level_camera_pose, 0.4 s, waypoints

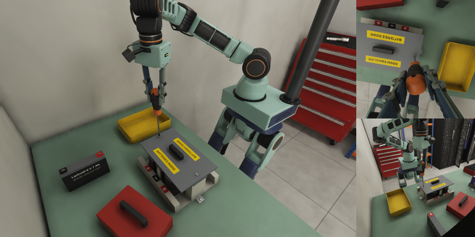R -74 345 572, 1 100 1, -89 0 46, 31. Base. Camera 636, 0 61 80, 100 0 0
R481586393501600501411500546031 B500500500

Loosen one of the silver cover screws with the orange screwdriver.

R483585392501600501470500595000
